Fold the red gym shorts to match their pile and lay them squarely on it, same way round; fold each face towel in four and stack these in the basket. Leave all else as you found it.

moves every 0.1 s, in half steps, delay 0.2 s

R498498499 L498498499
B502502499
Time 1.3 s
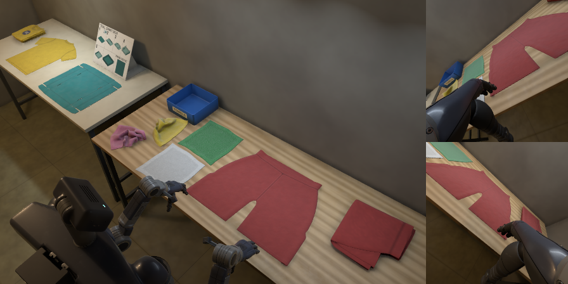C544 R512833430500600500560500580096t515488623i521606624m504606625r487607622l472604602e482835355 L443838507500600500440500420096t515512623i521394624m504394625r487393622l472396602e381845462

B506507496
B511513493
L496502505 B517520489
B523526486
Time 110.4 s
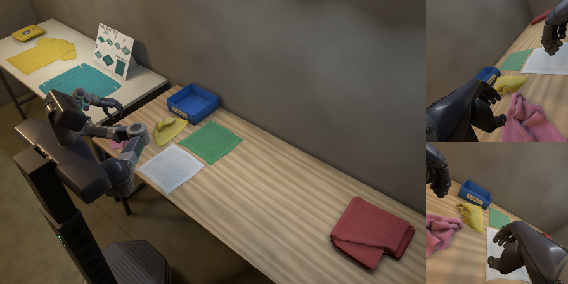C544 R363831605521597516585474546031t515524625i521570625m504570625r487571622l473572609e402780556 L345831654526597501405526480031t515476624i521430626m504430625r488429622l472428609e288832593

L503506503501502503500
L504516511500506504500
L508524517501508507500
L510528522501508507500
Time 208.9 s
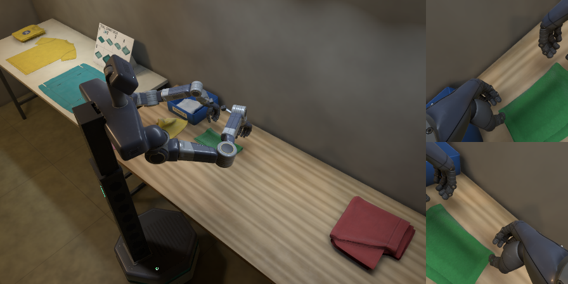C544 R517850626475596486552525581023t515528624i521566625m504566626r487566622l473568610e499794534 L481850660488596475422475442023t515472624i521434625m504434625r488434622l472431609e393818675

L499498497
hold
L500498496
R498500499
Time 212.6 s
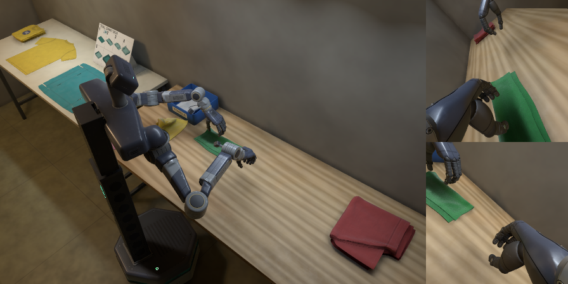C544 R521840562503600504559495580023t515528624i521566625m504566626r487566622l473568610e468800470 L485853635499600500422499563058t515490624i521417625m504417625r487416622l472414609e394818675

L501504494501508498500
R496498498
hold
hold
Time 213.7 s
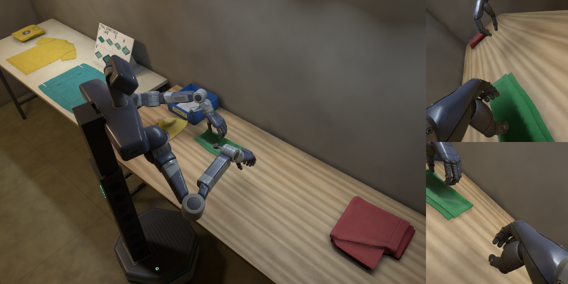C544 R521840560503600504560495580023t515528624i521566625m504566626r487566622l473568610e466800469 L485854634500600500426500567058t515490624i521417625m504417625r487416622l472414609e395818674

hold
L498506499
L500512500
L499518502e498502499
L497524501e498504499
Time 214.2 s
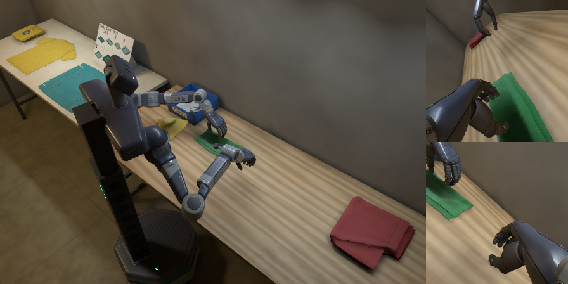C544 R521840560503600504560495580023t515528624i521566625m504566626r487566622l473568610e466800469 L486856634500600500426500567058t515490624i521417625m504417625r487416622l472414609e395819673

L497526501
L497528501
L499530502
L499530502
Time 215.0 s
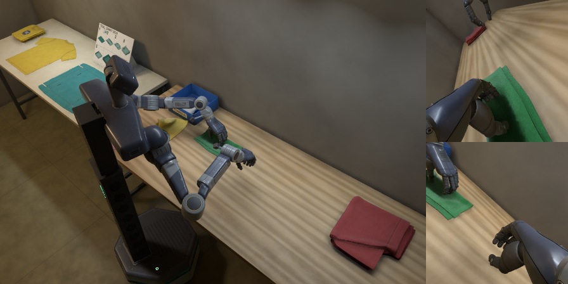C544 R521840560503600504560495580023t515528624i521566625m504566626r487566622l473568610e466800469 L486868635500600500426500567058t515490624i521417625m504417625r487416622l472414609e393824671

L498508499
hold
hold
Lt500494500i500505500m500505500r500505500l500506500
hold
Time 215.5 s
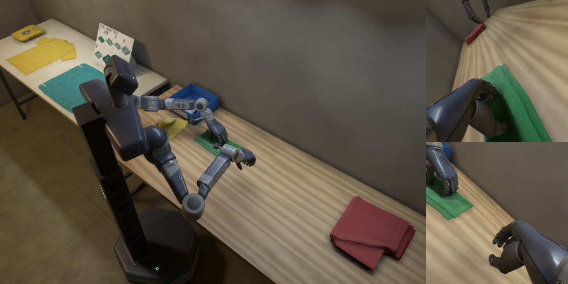C544 R521840560503600504560495580023t515528624i521566625m504566626r487566622l473568610e466800469 L486870634500600500426500567058t515490624i521417625m504417625r487416622l472414609e393824670

L497504501i500505500m500505500r500505500l500506500
Lt500495500i500505500m500505500r500505500l500506500
Li500505500m500505500r500505500l500506500
Lt500496500i500505500m500505500r500505500l500506500
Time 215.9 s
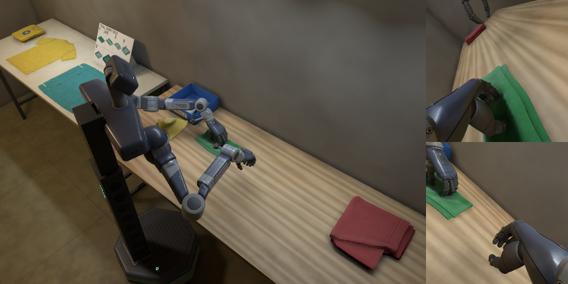C544 R521840560503600504560495580023t515528624i521566625m504566626r487566622l473568610e466800469 L486870634501600500426500567049t515486624i521422625m504422625r487422622l472422609e393824670

Lt500496500i500505500m500505500r500506500l500506500
Lt500495500i500505500m500505500r500506500l500506500
Li500505500m500505500r500506500l500505500
Lt500495500i500506500m500505500r500506500l501505500
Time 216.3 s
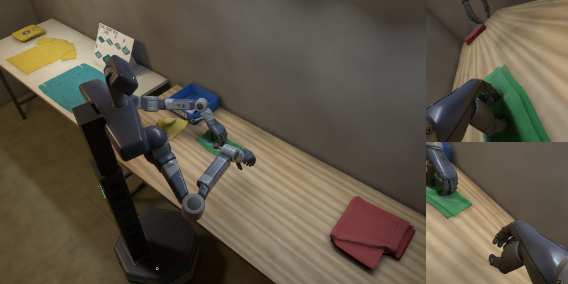C544 R521840560503600504560495580023t515528624i521566625m504566626r487566622l473568610e466800469 L486870634501600500426500567041t515483624i521426626m504427625r487429622l472430609e393824670

Lt500495500i500506500m500505500r500506500l501505500
Lt501494500i500506500m500505500r500506500l500505500
Lt501494500i500506500m500505500r500506500l500505500
Lt500493500i500506500m500505501r500506500l500505500
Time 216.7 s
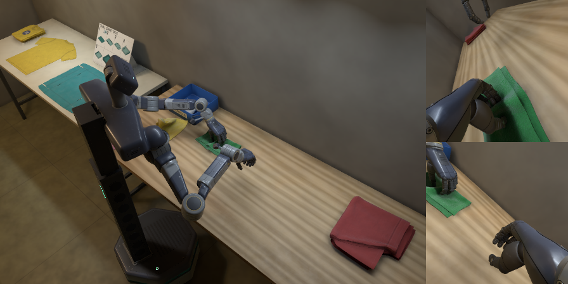C544 R521840560503600504560495580023t515528624i521566625m504566626r487566622l473568610e466800469 L486870634500600500426500567031t515479625i521432626m504433625r487436622l473436609e393824670

Lt500493499i500507499m500505500r500506499l500505500
Lt500493499i500507499m500505500r500506499l500505500
Lt500493500i500507500m500506500r500506499l500505500
Lm500505500r500505500l500505500
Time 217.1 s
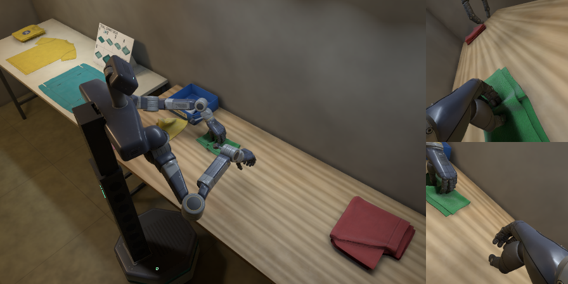C544 R521840560503600504560495580023t515528624i521566625m504566626r487566622l473568610e466800469 L486870634500600500426500567020t515474625i521438626m504439625r487442622l472442609e393824670

Lt500493500i500507500m500506500r500505500l500505500
Lt501491499i500509499m500506499r500505500l500505500
Lt501490499i500509499m500507499r500506500l500504500
Lt501496499i500504499m500507499r500505500
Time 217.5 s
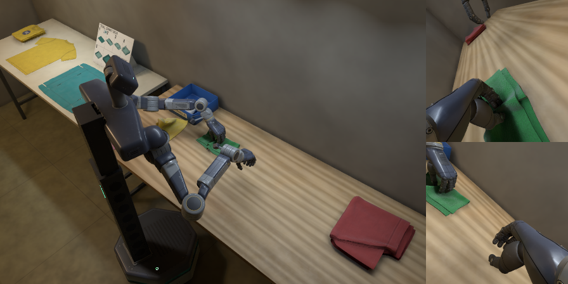C544 R521840560503600504560495580023t515528624i521566625m504566626r487566622l473568610e466800469 L486870634501600500426500567013t514471625i521443627m504443626r487448622l472448609e393824670

Li500503498m500507499
Lt501486497i500509497m500504498
Lt503473492i499513495m501506496
Lt505462486i498518492m501508495
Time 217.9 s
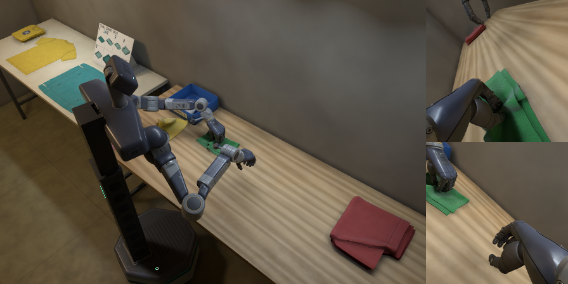C544 R521840560503600504560495580023t515528624i521566625m504566626r487566622l473568610e466800469 L486870634501600500426500567009t514472626i521449626m504447626r487452622l472451609e393824670

Lt506461484i498518492m501509495
hold
hold
Lt506464484i498520491m500510495
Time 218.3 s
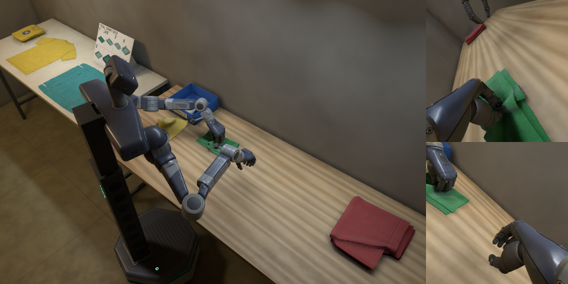C544 R521840560503600504560495580023t515528624i521566625m504566626r487566622l473568610e466800469 L486870634500600500426500567004t513467625i521449626m504447626r487451623l472451609e393824670

Lr501502499
hold
hold
Lt505463484
Lm501510495
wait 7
L497496501
L497488501
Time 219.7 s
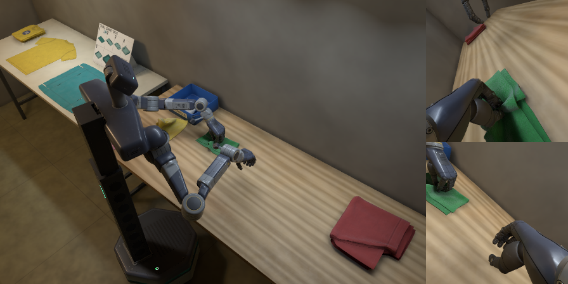C544 R521840560503600504560495580023t515528624i521566625m504566626r487566622l473568610e466800469 L486870634500600500426500567004t514467625i522449626m503447626r487451623l472451609e393824670

L497480501
L496474500
L496472500e504484511
L497470501
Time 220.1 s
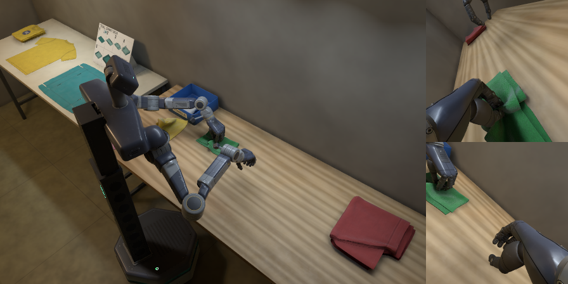C544 R521840560503600504560495580023t515528624i521566625m504566626r487566622l473568610e466800469 L486866635500600500426500567004t514467625i522449626m503447626r487451623l472451609e394823671

L498468499
L498468499
L500466500
L498466499
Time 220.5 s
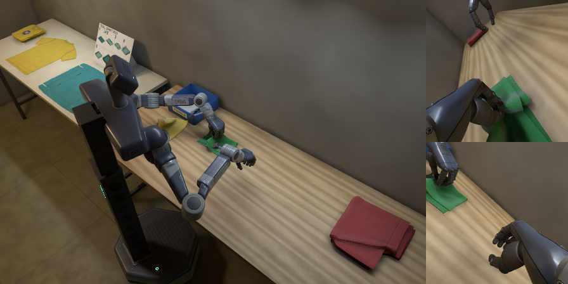C544 R521840560503600504560495580023t515528624i521566625m504566626r487566622l473568610e466800469 L486860635500600500426500567004t514467625i522449626m503447626r487451623l472451609e394820673

L496464500
L497460501501500503500
L497458501
L497458503502500501500
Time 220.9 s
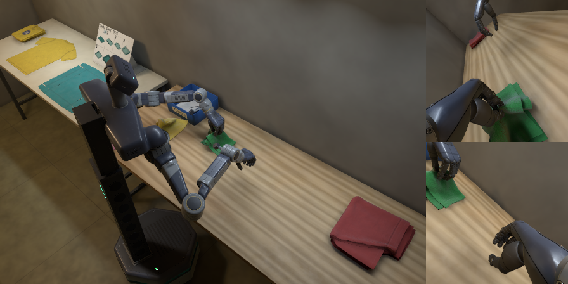C544 R521840560503600504560495580023t515528624i521566625m504566626r487566622l473568610e466800469 L486852635499600501426499567004t514467625i522449626m503447626r487451623l472451609e396817675

L496456505502500501500e510472513
L496454505501500503500
L495454506501500503500
L493454506
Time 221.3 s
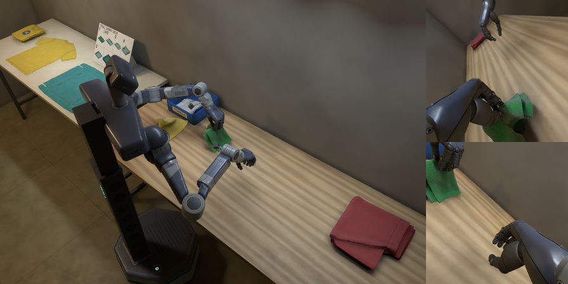C544 R521840560503600504560495580023t515528624i521566625m504566626r487566622l473568610e466800469 L485842636498600502426497567004t514467625i522449626m503447626r487451623l472451609e399811677

L492454507502500501500
L493456510504500502500
L492458512503500503500
L491460516503500503500
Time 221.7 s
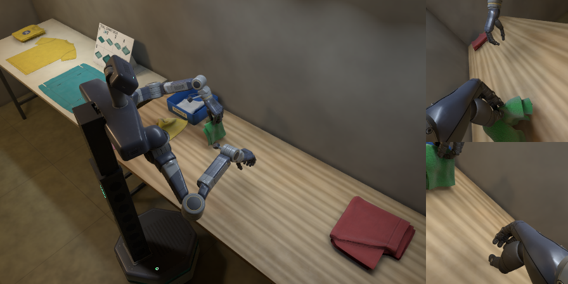C544 R521840560503600504560495580023t515528624i521566625m504566626r487566622l473568610e466800469 L484832637497600503426495567004t514467625i522449626m503447626r487451623l472451609e400806679

L489460524503500503500e501468512
L487460529503500503500
L482460536503500503500
L479462541503500503500m501511495
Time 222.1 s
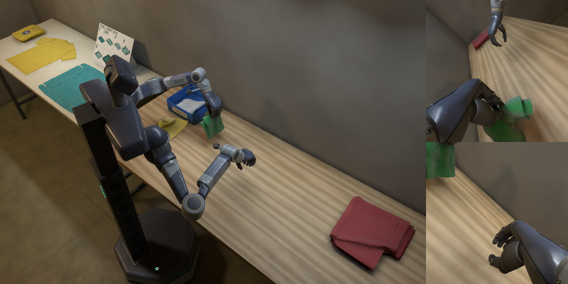C544 R521840560503600504560495580023t515528624i521566625m504566626r487566622l473568610e466800469 L482823642494600506426492567004t514467625i522449626m503447626r487451623l472451609e401799681

L480466546503500503500
L479468547503500503500
L479474547503500503500i496521490
L479482547503500503500m503510495e486480511
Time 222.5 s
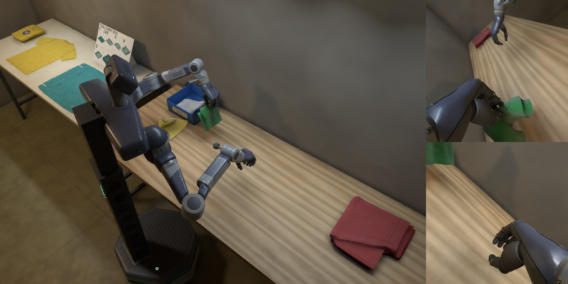C544 R521840560503600504560495580023t515528624i521566625m504566626r487566622l473568610e466800469 L478815652491599508426489567003t514467625i522449626m502448626r487451623l472451609e398795684

L480488546503500503500
L478494545503500503500
L478496545503500503500
L477496547503500503500
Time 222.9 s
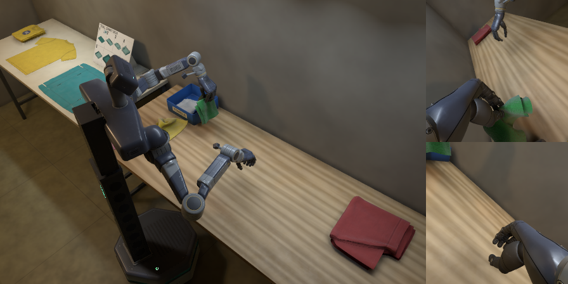C544 R521840560503600504560495580023t515528624i521566625m504566626r487566622l473568610e466800469 L474813662489599510427485566003t514467625i522449626m505447626r487451623l472451609e394792686

L477496547504500502500
L477496547504500502500
L477496547503500503500e482488507
L477498547503500503500e482486507
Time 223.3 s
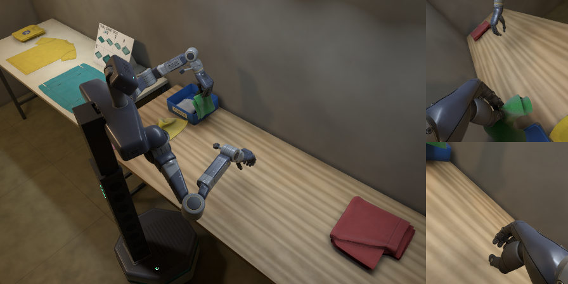C544 R521840561503600504560495580023t515528624i521566625m504566626r487566622l473568610e466800469 L469812673487598512427483566003t514467625i522449626m505447626r487451623l472451609e390791688

L478498545
L477498547504500502500
L478498545503500503500
L477498542503500503500
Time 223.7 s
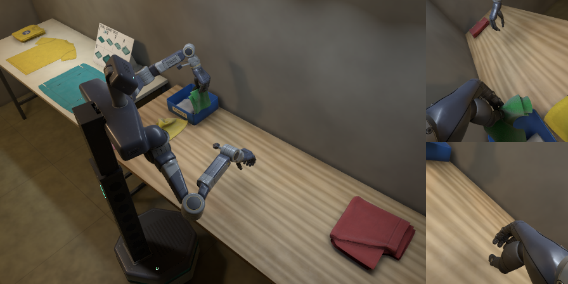C544 R521840561503600504560495580023t515528624i521566625m504566626r487566622l473568610e466800469 L464812684485598514427480566003t514467625i522449626m505447626r487451623l472451609e386789689

L477498542
L478498540504500502500
L478498539503500503500
L479500537503500503500e492488503
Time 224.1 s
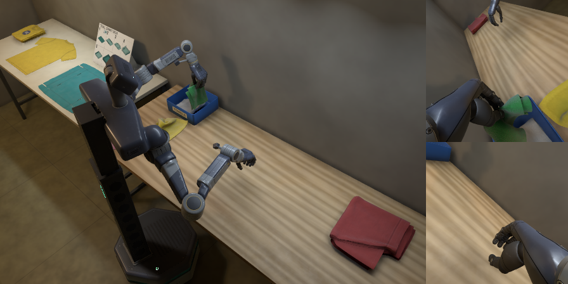C544 R521840561503600504560495580023t515528624i521566625m504566626r487566622l473568610e466800469 L460812693484597515428478565003t514467625i522449626m505447626r487451623l472451609e384788690

L480500535503500503500e492486503
L480500535503500503500e495488502
L479500532
L480500530504500502500
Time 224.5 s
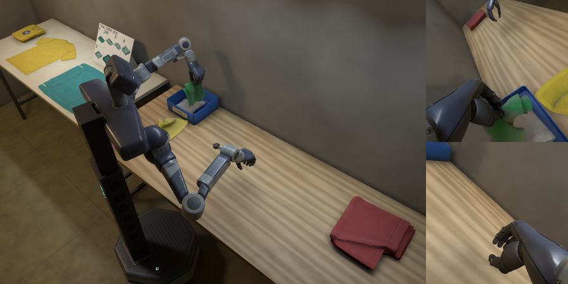C544 R521840561503600504560495580023t515528624i521566625m504566626r487566622l473568610e466800469 L455812702481597517428475565003t514467625i522449626m505448626r487451623l472451609e382785691

L482500531504500502500
L482500529503500503500
L483500528
L482500525502500501500
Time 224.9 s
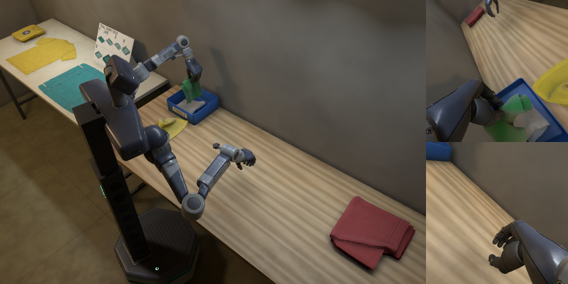C544 R521840561503600504560495580023t515528624i521566625m504566626r487566622l473568610e466800469 L451812710479596519429472564003t514467625i522449626m505448626r487451622l472451609e381784691

L483500523504500502500
L484500521
L487502520501500503500
L487500520501500503500
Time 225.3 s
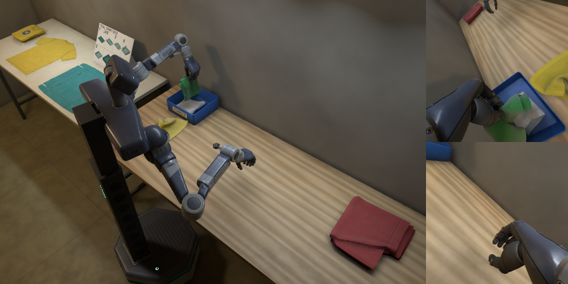C544 R521840561503600504560495580023t515528624i521566625m504566626r487566622l473568610e466800469 L448813715478596520429471564003t514467625i522450626m505448626r487451622l472451609e380783691

L488500517
L489500515502500501500
hold
L496498500t505462483
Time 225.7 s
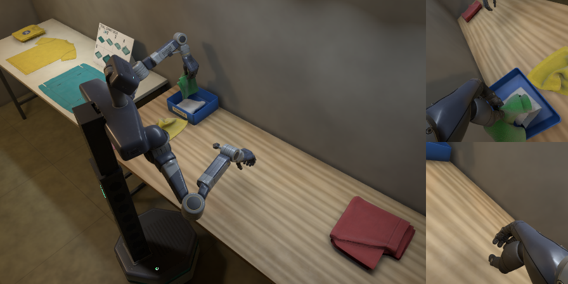C544 R521840561503600504560495580023t515528624i521566625m504566626r487566622l473568610e466800469 L446813719477595520429469564003t514467626i522450626m505448626r487451622l472451609e380782691

hold
L498498499
hold
hold
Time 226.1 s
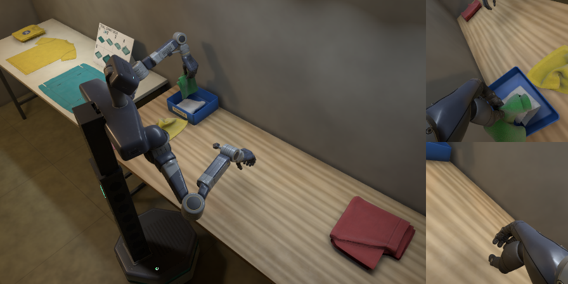C544 R521840561503600504560495580023t515528624i521566625m504566626r487566622l473568610e466800469 L445813719477595521429469564003t514467626i522450626m505448626r487451622l472451609e380782691

hold
hold
hold
hold
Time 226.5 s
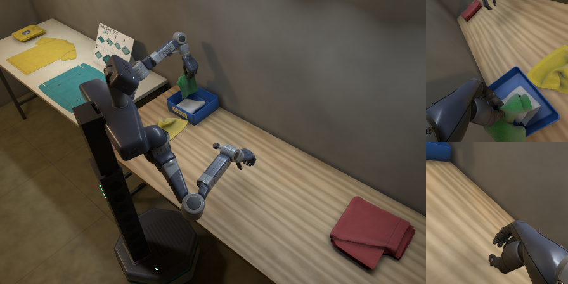C544 R521840561503600504560495580023t515528624i521566625m504566626r487566622l473568610e466800469 L445813719477595521429469564003t514467626i522450626m505448626r487451622l472451609e380782691

hold
hold
hold
hold
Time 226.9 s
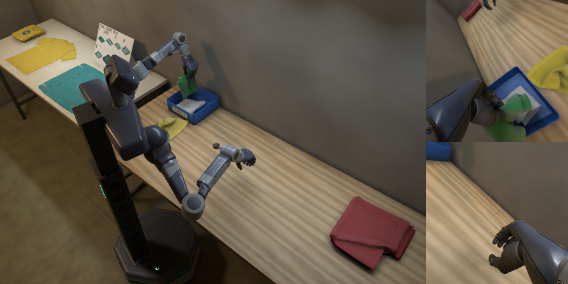C544 R521840561503600504560495580023t515528624i521566625m504566626r487566622l473568610e466800469 L445813719477595521429469564003t514467626i522450626m505448626r487451622l472451609e380782691

hold
hold
hold
L498504499
L496510498502500501500
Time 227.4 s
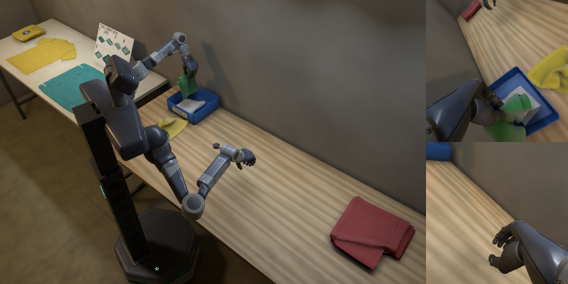C544 R521840561503600504560495580023t515528624i521566625m504566626r487566622l473568610e466800469 L445813719477595521429469564003t514467626i522450626m505448626r487451622l472451609e380782691

L496514500e496502500
L495514502
L495514502502500501500
L496516500
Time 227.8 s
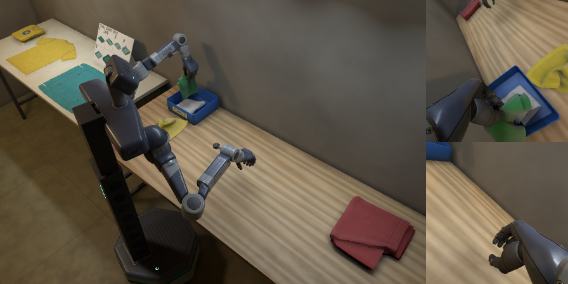C544 R521840561503600504560495580023t515528624i521566625m504566626r487566622l473568610e466800469 L445815720477595521430468564003t514467626i522450626m505448626r487451622l472451609e379783691

L493518501501500503500
L492518503
L492518503502500501500
L492518503502500501500
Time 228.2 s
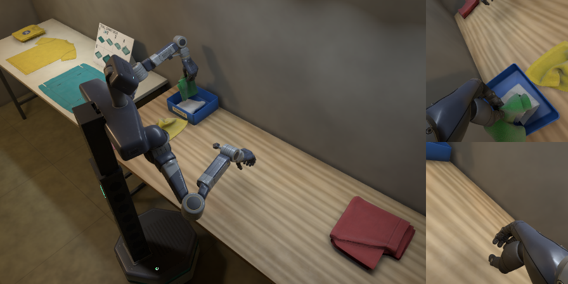C544 R521840561503600504560495580023t515528624i521566625m504566626r487566622l473568610e466800469 L444819720475594522430467563003t514467626i522450626m505448626r487452622l472451609e378785691

L492518503502500501500
L489518504503500503500
L489518506
L489516506502500501500
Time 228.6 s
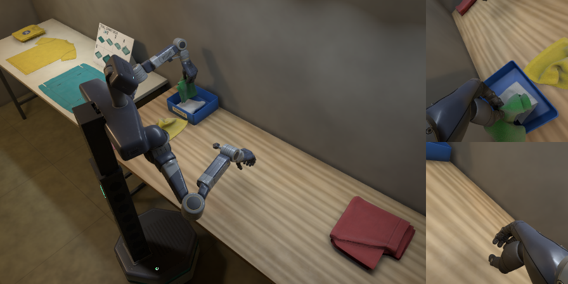C544 R521840561503600504560495580023t515528624i521566625m504566626r487566622l473568610e466800469 L443824721475594523430466563003t514467626i522450626m505448626r487452622l472451609e377787691

L485516509504500502500
L484516512505500504500
L480514515505500504500
L477514516505500504500
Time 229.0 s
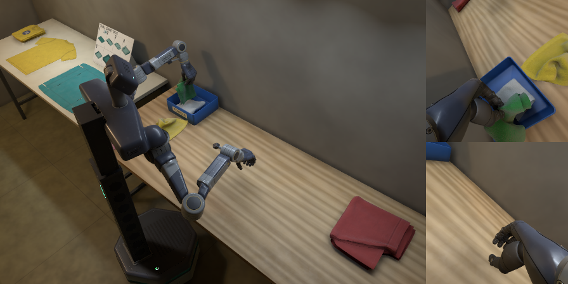C544 R521840561503600504560495580023t515528624i521566625m504566626r487566622l473568610e466800469 L440828724473593525431463562003t514467626i522450626m505448626r487452622l472451609e376789691

L477514518504500506500
L477514518504500506500e496496500
L480514515505500504500e493494501
L484516512505500504500
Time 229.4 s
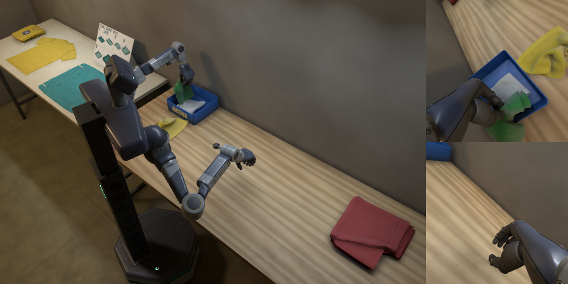C544 R521840561503600504560495580023t515528624i521566625m504566626r487566622l473568610e466800469 L435831728469591528433458561003t514467626i522450626m505448626r487452622l472451609e374789691

L491520505506500505500
L499526497507500508500
L504528495506500507500
L505526494505500504500
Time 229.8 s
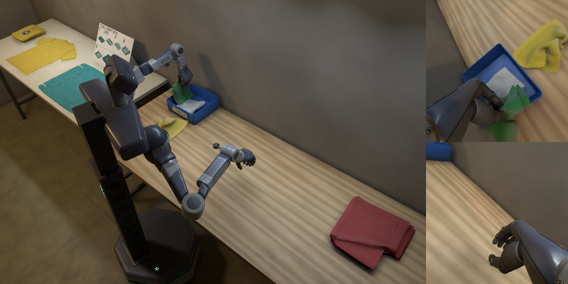C544 R521840561503600504560495580023t515528624i521566625m504566626r487566622l473568610e466800469 L432836730465588531434453559003t514467626i522450626m505448626r488452622l472451609e373790691

L507524490
L510522487504500502500
L514522484
L516520483
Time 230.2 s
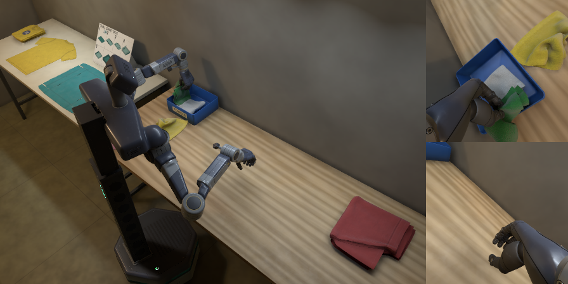C544 R521840561503600504560495580023t515528624i521566625m504566626r487566622l473568610e466800469 L434843729462586534436449558003t514467626i522450626m505448626r488452622l472451609e375793690

L517520481501500503500
L517520481
L517518481
L517516481502500501500
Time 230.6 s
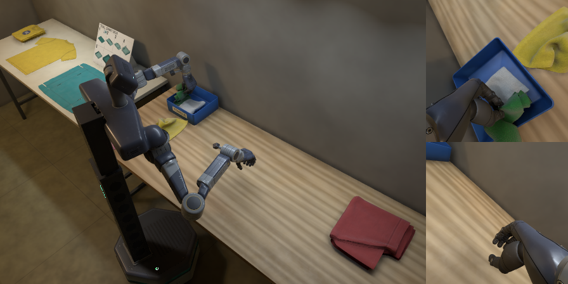C544 R521840561503600504560495580023t515528624i521566625m504566626r487566622l473568610e466800469 L438847725461585535437448557003t514467626i522450626m505448626r488452622l472451609e377796689

L517516481
L516518483
L516516483502500501500
L514516484
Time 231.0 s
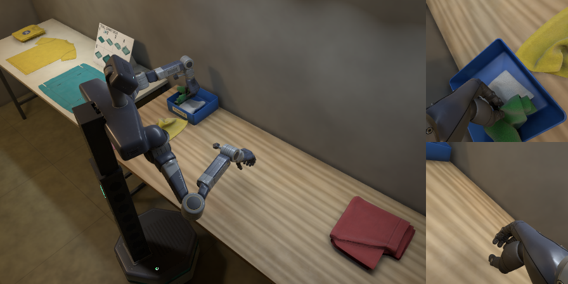C544 R521840561503600504560495580023t515528624i521566625m504566626r487566622l473568610e466800469 L442851722461585535437447557003t514467626i522450626m505448626r488452622l472451609e380798688

L514514484
L513514486e512500499
L513514486
L511512485502500501500
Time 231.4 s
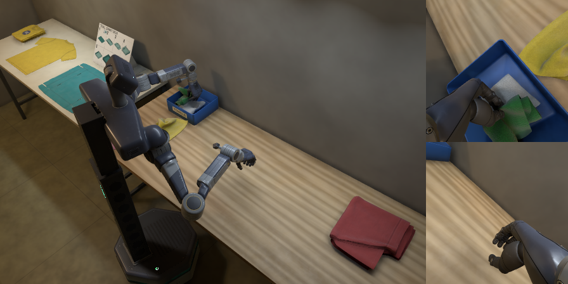C544 R521840561503600504560495580023t515528624i521566625m504566626r487566622l473568610e466800469 L446855718460584536437446557003t514467626i522450626m505448626r488452622l472451609e382799688

L511512485
L512510488
L511510490
L509510489
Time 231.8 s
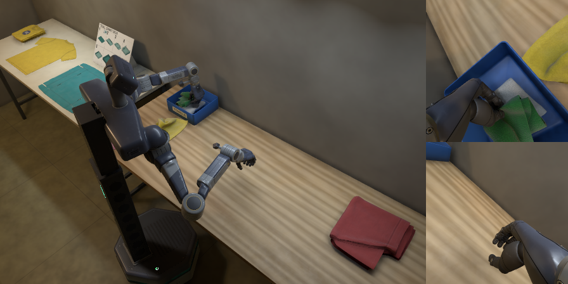C544 R521840561503600504560495580023t515528624i521566625m504566626r487566622l473568610e466800469 L449858716460584536438446556003t514467626i522450626m505448626r488452622l472451609e384800687

L508508488
L509508489
L509508489
L509506491
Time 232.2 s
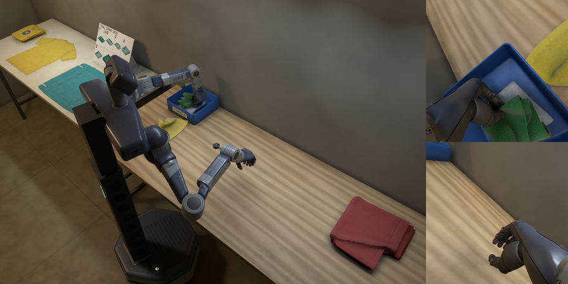C544 R521840561503600504560495580023t515528624i521566625m504566626r487566622l473568610e466800469 L451860713460584537438446556003t514467626i522450626m505448626r488452622l472451609e386801686

L506504492
L506504492
hold
hold
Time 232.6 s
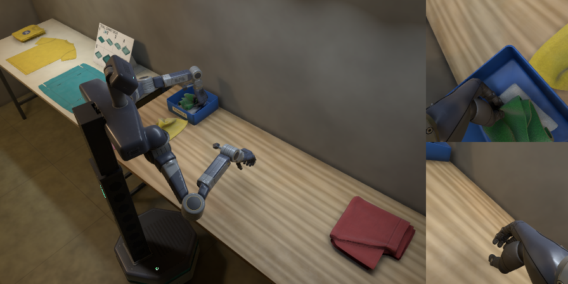C544 R521840561503600504560495580023t515528624i521566625m504566626r487566622l473568610e466800469 L453862711460584537438446556003t514467626i522450626m505448626r488452622l472451609e388802685

hold
hold
L496490500498500499500
L494480504
L493476506497500497500
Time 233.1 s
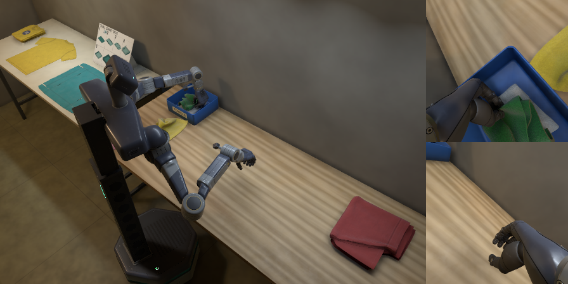C544 R521840561503600504560495580023t515528624i521566625m504566626r487566622l473568610e466800469 L454862711460584536438446556003t514467626i522450626m505448626r488452622l472451609e388802685

L491474505495500496500
L491472505497500497500
L491470505497500497500
L491468505495500496500
